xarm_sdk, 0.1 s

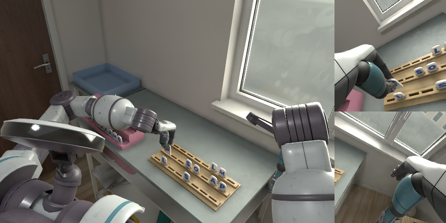R 380 -580 1247, 1 0 -100, 87 -50 1, 119, tips 21 -14 152, 30 130 154, 6 130 155. L 650 -108 978, 10 -2 -99, -98 15 -10, 0, tips 21 -47 152, 25 -67 154, 9 -54 83. Camera -183 -473 1738, 77 34 -53, 41 -91 1
right.set_servo_cartesian([379.6, -579.9, 1247.2, 179.6, -0.3, 60.2])
right.set_gripper_position(850)
right.move_thumb(21.4, -13.6, 151.9)
right.move_index(29.9, 129.6, 153.6)
right.move_middle(5.8, 130.3, 154.5)
left.set_servo_cartesian([650.1, -108.0, 978.1, -174.1, -0.1, -98.9])
left.set_gripper_position(0)
left.move_thumb(21.2, -46.5, 152.2)
left.move_index(25.1, -66.8, 154.4)
left.move_middle(8.9, -53.8, 82.7)

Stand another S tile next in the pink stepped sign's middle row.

right.set_servo_cartesian([379.3, -579.2, 1247.5, 179.6, -0.2, 60.1])
right.move_thumb(21.2, -13.5, 151.9)
right.move_index(30.0, 129.5, 153.6)
right.move_middle(5.7, 130.2, 154.5)
left.set_servo_cartesian([671.0, -42.7, 987.0, -174.2, 0.0, -98.9])
left.move_thumb(23.3, -62.1, 146.8)
left.move_index(27.6, -51.9, 148.3)
left.move_middle(8.8, -53.6, 80.1)
